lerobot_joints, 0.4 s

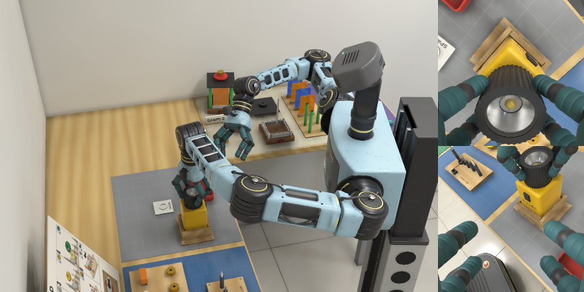R joints 36 86 -32 131 -60 52 -111, 399 -160 203, 22 74 -64, 86 -46 -24, 57, tips 19 -37 131, 19 37 131, -19 36 131, -19 -36 131. L joints 100 5 -97 69 -79 88 -150, 508 -29 147, 0 0 -100, -84 55 0, 37, tips 19 26 130, 19 -27 130, -19 -28 131, -19 28 131. Torso joints 643. Base. Camera 379 1243 1302, 3 -79 -61, -100 -3 -1
{"right_j1.pos": 35.7, "right_j2.pos": 86.5, "right_j3.pos": -31.6, "right_j4.pos": 131.5, "right_j5.pos": -60.4, "right_j6.pos": 52.4, "right_j7.pos": -111.2, "right_grip.pos": 51, "right_thumb_x.pos": 18.6, "right_thumb_y.pos": -36.7, "right_thumb_z.pos": 131.3, "right_index_x.pos": 18.6, "right_index_y.pos": 36.5, "right_index_z.pos": 131.1, "right_middle_x.pos": -18.6, "right_middle_y.pos": 36.0, "right_middle_z.pos": 130.9, "right_ring_x.pos": -18.6, "right_ring_y.pos": -36.0, "right_ring_z.pos": 130.9, "left_j1.pos": 100.1, "left_j2.pos": 5.0, "left_j3.pos": -96.9, "left_j4.pos": 68.9, "left_j5.pos": -78.7, "left_j6.pos": 87.8, "left_j7.pos": -150.2, "left_grip.pos": 33, "left_thumb_x.pos": 19.4, "left_thumb_y.pos": 26.2, "left_thumb_z.pos": 130.4, "left_index_x.pos": 18.6, "left_index_y.pos": -27.0, "left_index_z.pos": 130.4, "left_middle_x.pos": -18.6, "left_middle_y.pos": -28.3, "left_middle_z.pos": 130.9, "left_ring_x.pos": -18.6, "left_ring_y.pos": 28.4, "left_ring_z.pos": 130.8, "t1.pos": 642.8, "forward.pos": 0.0, "left.pos": 0.0, "turn_left.pos": 0.0}

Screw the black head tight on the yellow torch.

{"right_j1.pos": 35.7, "right_j2.pos": 86.5, "right_j3.pos": -31.6, "right_j4.pos": 131.5, "right_j5.pos": -60.3, "right_j6.pos": 52.4, "right_j7.pos": -111.2, "right_grip.pos": 51, "right_thumb_x.pos": 18.6, "right_thumb_y.pos": -36.8, "right_thumb_z.pos": 131.3, "right_index_x.pos": 18.6, "right_index_y.pos": 36.7, "right_index_z.pos": 131.1, "right_middle_x.pos": -18.6, "right_middle_y.pos": 36.6, "right_middle_z.pos": 130.9, "right_ring_x.pos": -18.6, "right_ring_y.pos": -36.3, "right_ring_z.pos": 130.8, "left_j1.pos": 101.6, "left_j2.pos": 4.8, "left_j3.pos": -95.8, "left_j4.pos": 68.0, "left_j5.pos": -77.6, "left_j6.pos": 89.7, "left_j7.pos": -150.0, "left_grip.pos": 64, "left_thumb_x.pos": 18.4, "left_thumb_y.pos": 43.4, "left_thumb_z.pos": 130.4, "left_index_x.pos": 18.6, "left_index_y.pos": -46.6, "left_index_z.pos": 130.5, "left_middle_x.pos": -18.6, "left_middle_y.pos": -46.8, "left_middle_z.pos": 130.0, "left_ring_x.pos": -18.6, "left_ring_y.pos": 43.2, "left_ring_z.pos": 130.8, "t1.pos": 642.8, "forward.pos": 0.0, "left.pos": 0.0, "turn_left.pos": 0.0}
